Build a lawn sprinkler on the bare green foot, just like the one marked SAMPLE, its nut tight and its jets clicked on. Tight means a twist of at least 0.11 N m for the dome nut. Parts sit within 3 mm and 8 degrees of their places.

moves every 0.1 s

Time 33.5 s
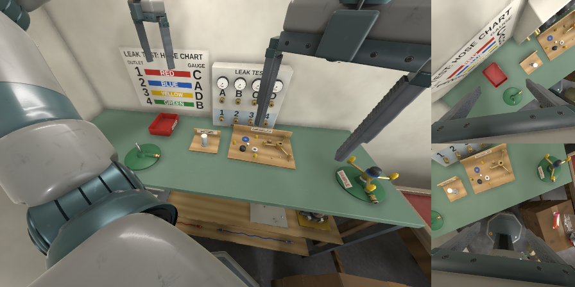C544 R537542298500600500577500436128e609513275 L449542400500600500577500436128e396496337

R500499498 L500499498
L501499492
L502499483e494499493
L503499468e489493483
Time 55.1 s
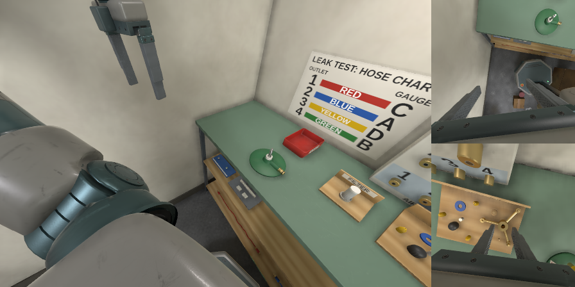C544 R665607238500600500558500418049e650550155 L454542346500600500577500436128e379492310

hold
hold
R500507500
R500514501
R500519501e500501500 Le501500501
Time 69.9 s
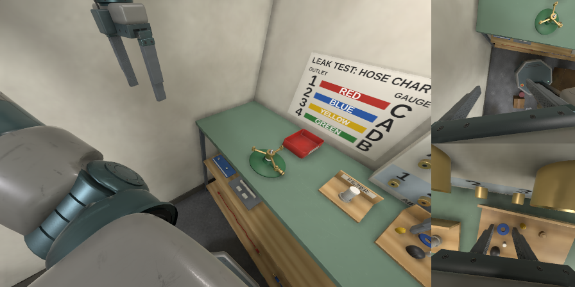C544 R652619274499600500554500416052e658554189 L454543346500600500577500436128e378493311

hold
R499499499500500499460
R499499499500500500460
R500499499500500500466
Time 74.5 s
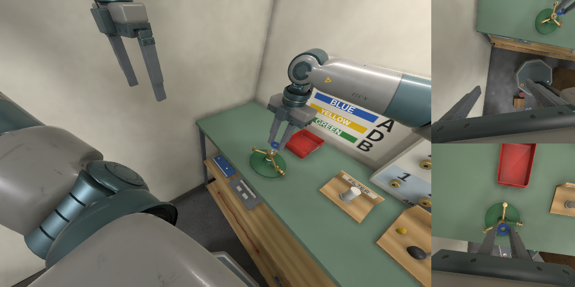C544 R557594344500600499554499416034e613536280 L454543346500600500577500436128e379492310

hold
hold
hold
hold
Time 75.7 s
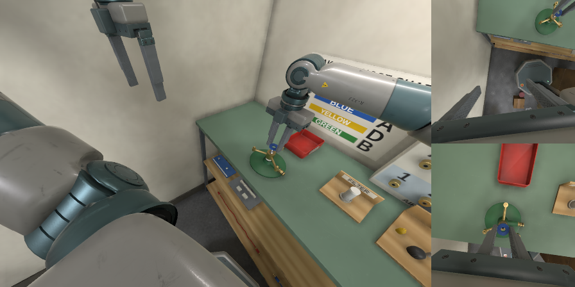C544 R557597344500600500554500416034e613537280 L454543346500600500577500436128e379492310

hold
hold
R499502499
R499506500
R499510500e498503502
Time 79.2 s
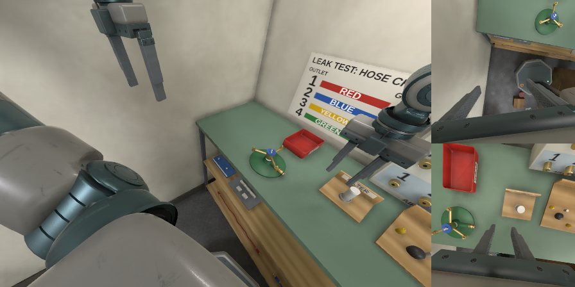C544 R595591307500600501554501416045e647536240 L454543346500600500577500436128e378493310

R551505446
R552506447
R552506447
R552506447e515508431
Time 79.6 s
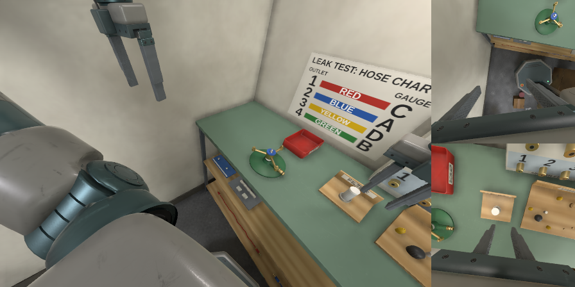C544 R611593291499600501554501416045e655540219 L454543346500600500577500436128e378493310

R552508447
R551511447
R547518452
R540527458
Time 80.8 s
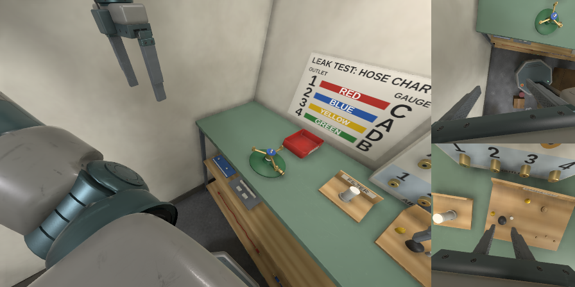C544 R635608267500600500554500416045e658550186 L454543346500600500577500436128e378493311

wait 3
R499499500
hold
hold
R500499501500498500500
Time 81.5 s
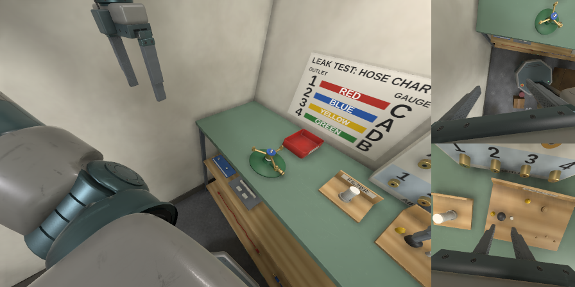C544 R635608267500600500554500416045e658550186 L454543346500600500577500436128e378493311

R501499501500494500500
R502500502500489500500
R502500503500485500500
R503500504500481500500
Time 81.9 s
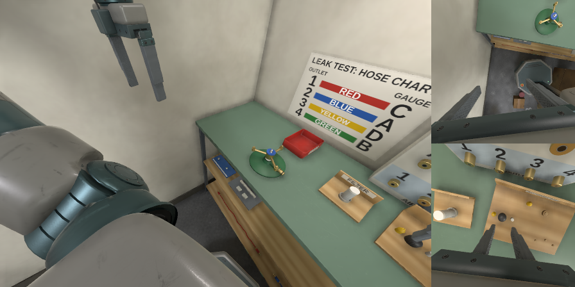C544 R636608268499600500561500421045e658550187 L454543346500600500577500436128e378493311

R503499505500479500500e500497506
R504499505500477500500
R504499505501476500500
R504499506501476500500
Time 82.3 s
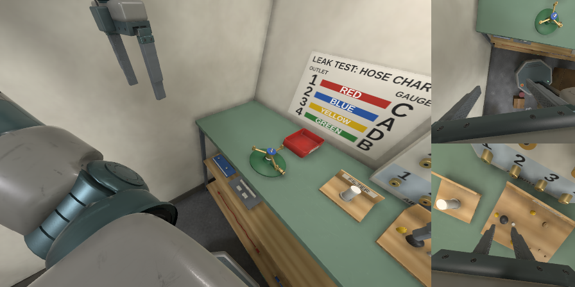C544 R637607270499600499576500435045e658548188 L454542346500600500577500436128e379492310

R504500505501476500500
R504500506500476499500
R504499505500477499500
R504499505500478499500
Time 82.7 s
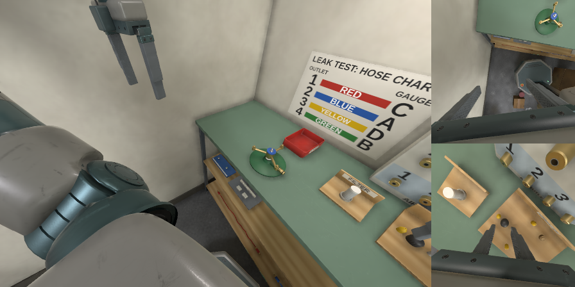C544 R638607272500600500591500460045e658549190 L454542346500600500577500436128e379492310

R504499504500480500500
R503499503500484500500
R502499502500488500500
R501499501
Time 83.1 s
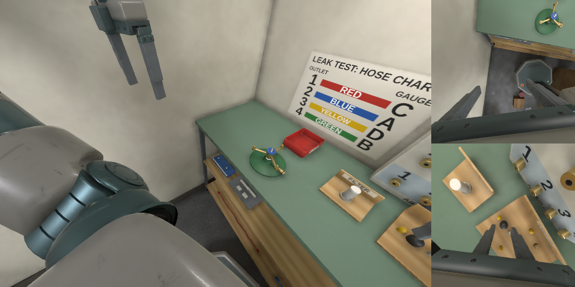C544 R639607273500600500598500478045e658549191 L454542346500600500577500436128e379492310

hold
hold
hold
hold
R500506499
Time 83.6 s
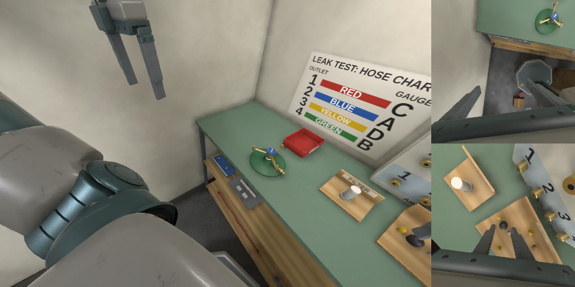C544 R640607274500600500598500481045e658549191 L454542346500600500577500436128e379492310

R501513499
R501521499
R500525499
R500523499
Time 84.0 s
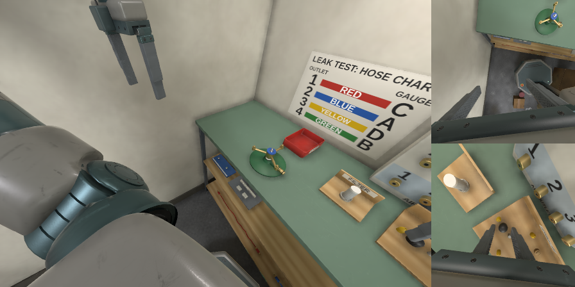C544 R640612274500600500598500480045e658552191 L454542346500600500577500436128e379492310

R500519498
R500512499
hold
hold
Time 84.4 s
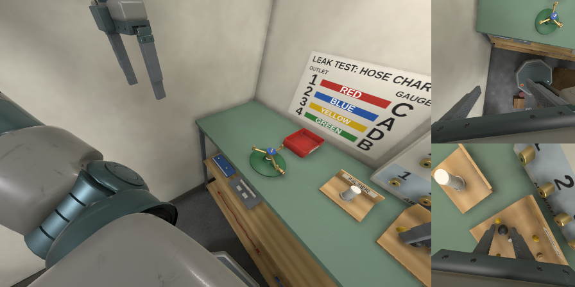C544 R640617273500600500598500481045e658554191 L454542346500600500577500436128e379492310

hold
hold
R499499499500499500460
R499499499500499500460
R500499499500500500460
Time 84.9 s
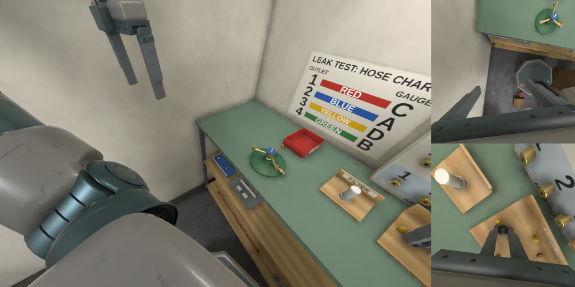C544 R640617273500600500598500481027e658554191 L454542346500600500577500436128e379492310

hold
R500499499
hold
R499496499
R499489499
R500481499
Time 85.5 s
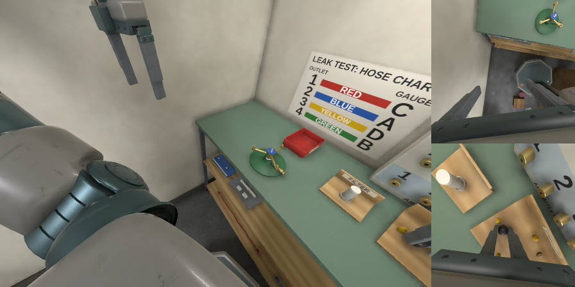C544 R640616273500600500598500481027e658554191 L454542346500600500577500436128e379492310

R500472499
R500470500
R499472499
R499479499
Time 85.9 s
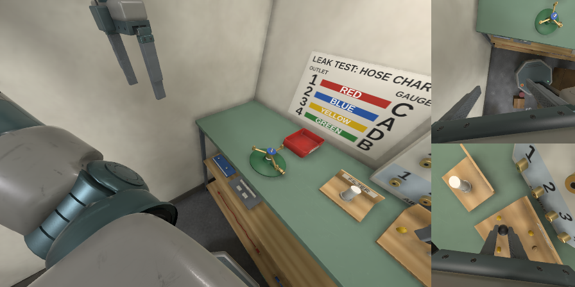C544 R640607273500600500598500481027e658550191 L454542346500600500577500436128e379492310

hold
hold
R500497500
hold
hold
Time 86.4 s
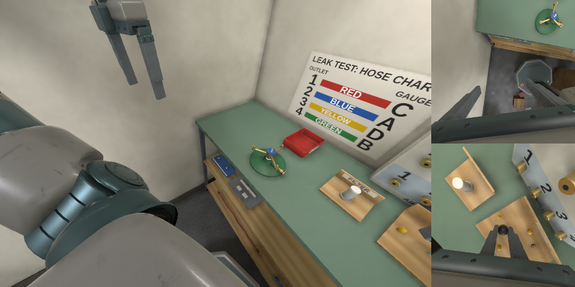C544 R640605273500600500598500481027e658549191 L454542346500600500577500436128e379492310

hold
R498491501500499500500
R494482504
R484472512500497500500e499483520
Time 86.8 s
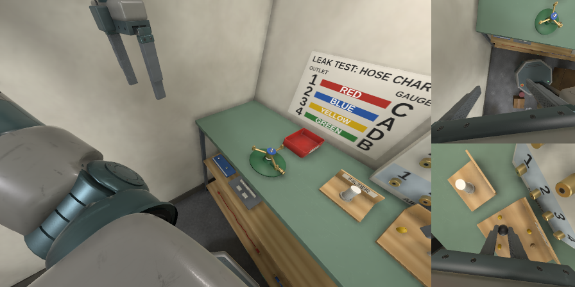C544 R639602274500600500598500481027e658548192 L454542346500600500577500436128e378492310

R473468522500495500500
R460472532500493500500
R452478540500492500500
R446485545500491500500
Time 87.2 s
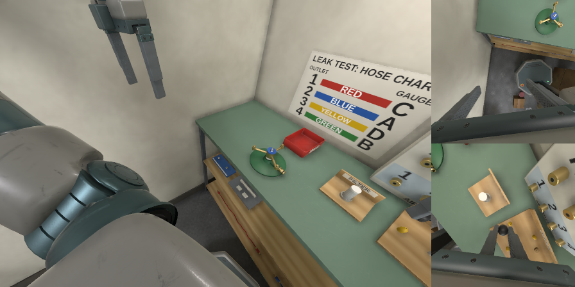C544 R628594284500600499599500488027e657542204 L454541346500600500577500436128e379492310

R444489546500490500500
R443491547500490501500e484489567
R443492547501490501500
R443492547501490501500
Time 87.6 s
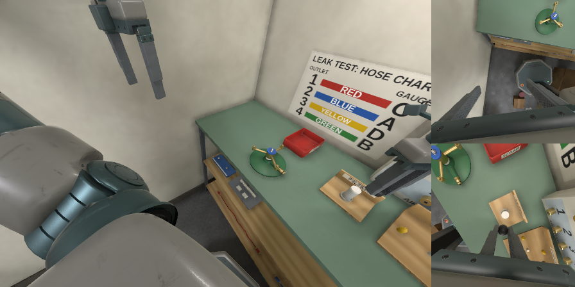C544 R610591299500600499600500499027e653539225 L454542346500600500577500436128e379492310

R443493547501490500500
R443493547501490500500
R443493547501491500500
R443492547501491500500
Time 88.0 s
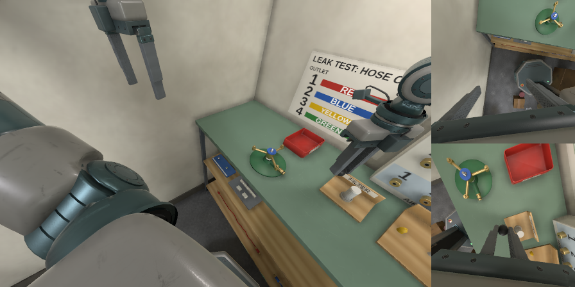C544 R593589314500600499600500510027e644537245 L454542346500600500577500436128e379492310

R443492547501490500500e459490559
R443492547501490500500
R444493547501490500500
R444493547501490500500
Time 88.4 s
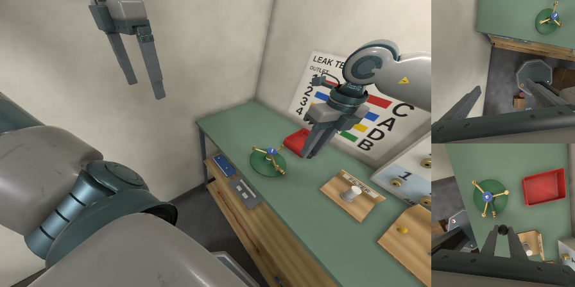C544 R575587329500600499598500520027e631534263 L454542346500600500577500436128e379492310

R445495546501490500500
R449505542501491500500
R456515536501492500500
R469523525
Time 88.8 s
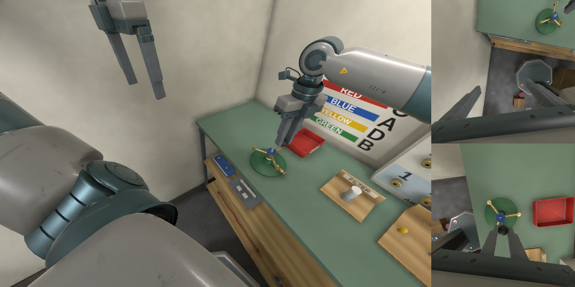C544 R560589342500600499596500529027e616534277 L454542346500600500577500436128e379492309

R482524514
R493518506
hold
hold
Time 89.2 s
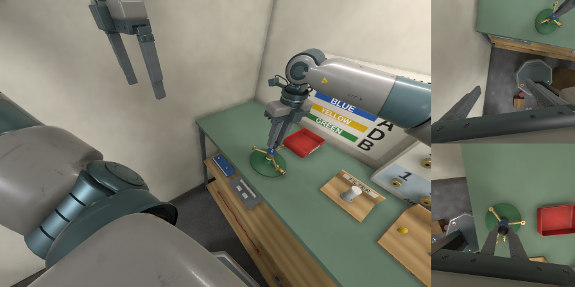C544 R556595345500600499595500531027e611537281 L454542346500600500577500436128e379492309

hold
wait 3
R501499498
R501499497
hold
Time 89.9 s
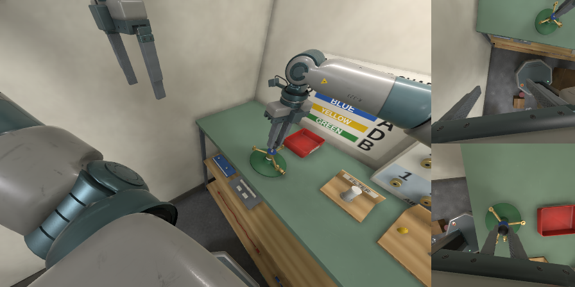C544 R557595345500600500595500531027e612538281 L454542346500600500577500436128e379492310

hold
hold
hold
R500502499
R501506499
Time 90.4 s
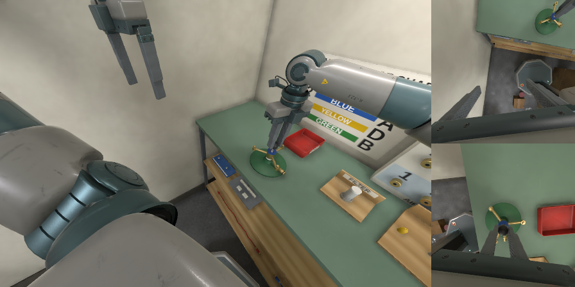C544 R557595344500600500595500531027e612538281 L454542346500600500577500436128e379492310

R501509499
R501509499
R500508499
R500508498
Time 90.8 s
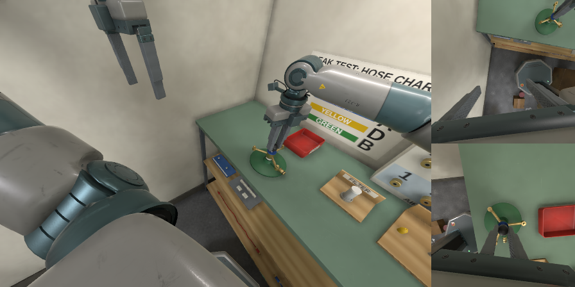C544 R557598345500600499595500531027e612540281 L454542346500600500577500436128e379492310

hold
hold
hold
hold
R500500499500523500500
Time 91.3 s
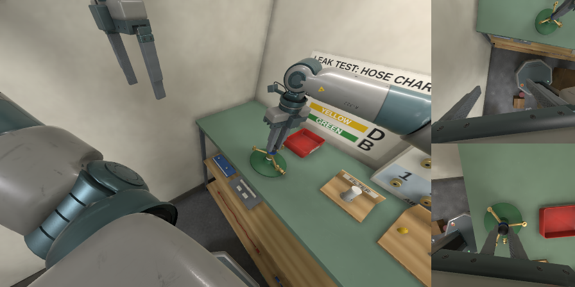C544 R557599344500600500595500531027e612541281 L454542346500600500577500436128e379492309

R500500499500546500500
R500500499500566500500
R500500499501574500500
R500500499501576500500
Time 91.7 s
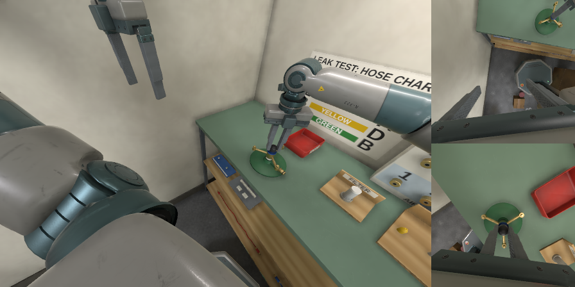C544 R557599345500600499599500485027e612540281 L454542346500600500577500436128e379492310

R500500499501577500500e500492499
R500500499500578500500
R500500499500578500500
R500500499500578500500
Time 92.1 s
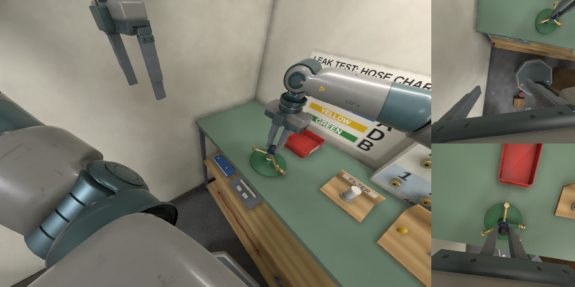C544 R557600345500600500556500417027e612537280 L454542346500600500577500436128e379492310

R500500499501578500500
R500500499501578500500
R500500499500578500500
R500500499500578500500
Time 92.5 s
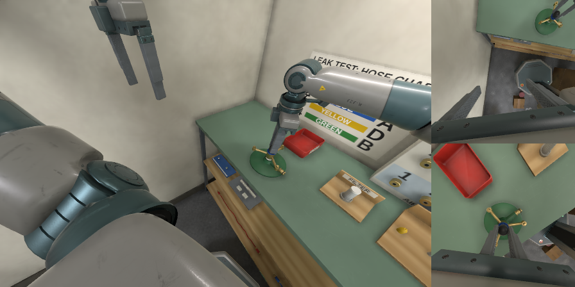C544 R557600345500600500476500403027e612535280 L454542346500600500577500436128e379492310

R500500499500578500500
R500500499500578500500
R500500499500578500500e497487499
R500500499500578499500
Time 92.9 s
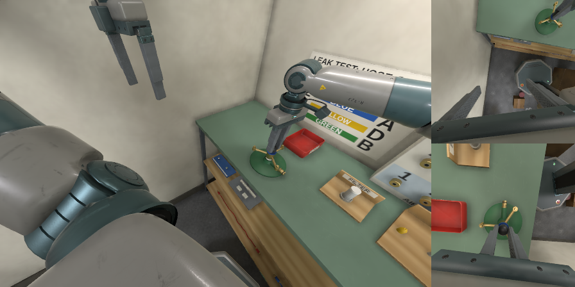C544 R557600345500600500412500453027e612532280 L454542346500600500577500436128e379492310

R500500499500578499500
R500500499500578500500
R500500499500578500500
R500500499500578500500
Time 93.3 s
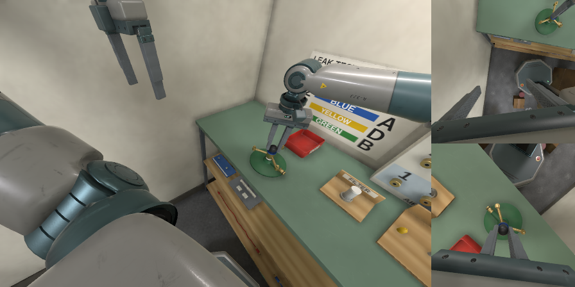C544 R557600345500600500410500544027e611528279 L454542346500600500577500436128e379492310

R500500499500577499500
R500500499500577500500
R500500499500578500500
R500500499500578500500
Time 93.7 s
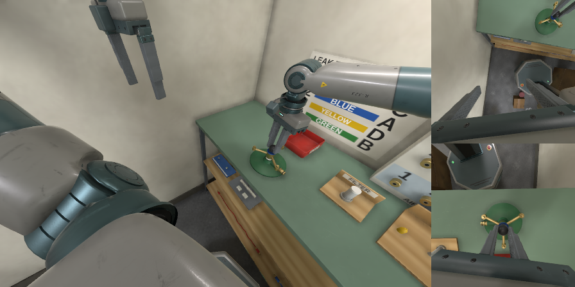C544 R557600345500600500471500596027e610523279 L454542346500600500577500436128e379492310

R500500499500574500500
R500500499500555500500
hold
hold
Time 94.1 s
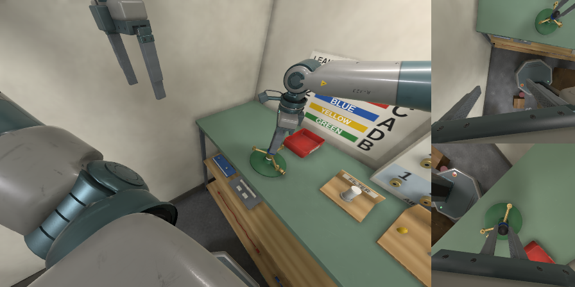C544 R557600345500600500536500593027e609519278 L454542346500600500577500436128e379492310

hold
hold
hold
R500500499500500500515
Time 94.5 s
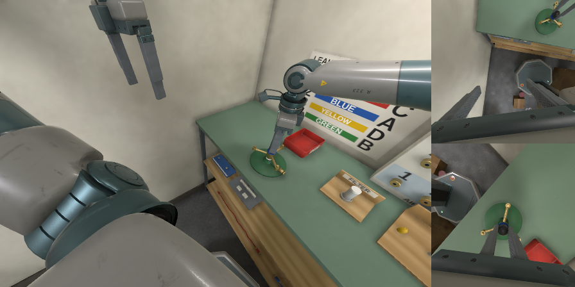C544 R557600345500600500540500592027e609519278 L454542346500600500577500436128e379492310

R500500499500500500510
hold
hold
R500498498500496500500
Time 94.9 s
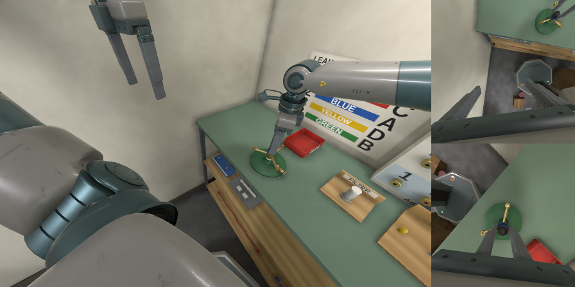C544 R557600345500600500540500592037e609519278 L454542346500600500577500436128e379492310

R500499498500477500500
R500499498500454500500
R500499499500436500500
R501499499500427500500
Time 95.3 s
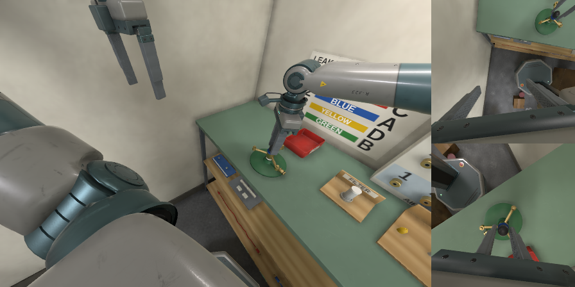C544 R557600344500600500504500600037e610522278 L454542346500600500577500436128e379492310

R501499499500423500500
R501499498500422500500
R500499498500422500500
R500499498500422500500
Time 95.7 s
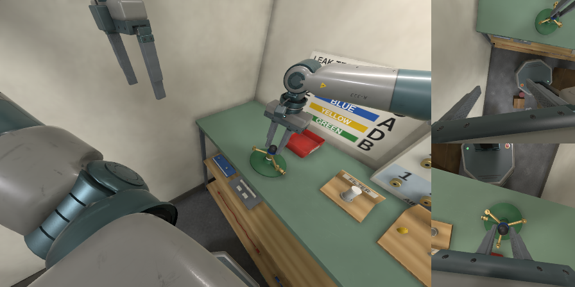C544 R557600344500600500429500571037e611527279 L454542346500600500577500436128e379492310

R499499499500422500500
R500499499501422500500
R500499499500422500500
R500499499500422500500
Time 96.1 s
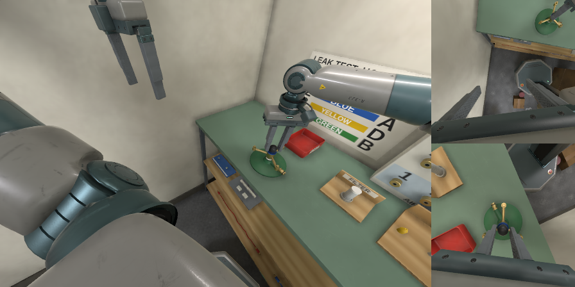C544 R557600344500600500400500495037e612531279 L454542346500600500577500436128e379492310

R500499499500423500500
R500499499500423501500
R500499499500422500500
R500499498500422500500
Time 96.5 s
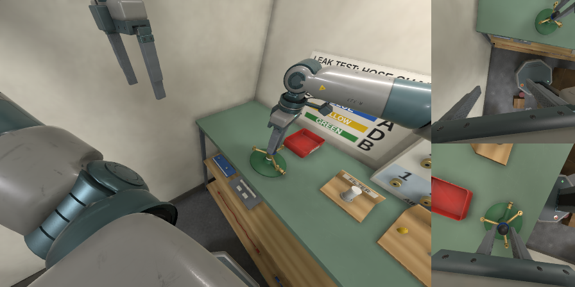C544 R557600345500600500436500423037e612534280 L454542346500600500577500436128e379492310

R500499498500422500500
R500499498500422500500
R500499499500422500500
R500499499500422500500
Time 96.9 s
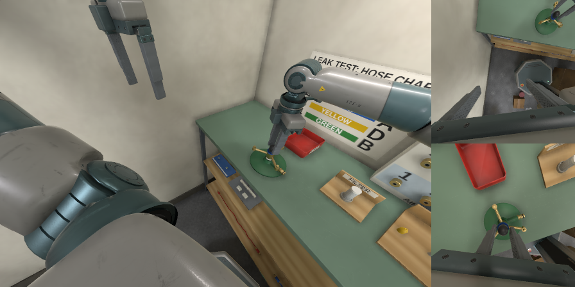C544 R557600345500600500515500401037e613537280 L454542346500600500577500436128e379492310

R500499499500422500500
R500499498500422500500
R500499498500422500500
R500499499500423500500
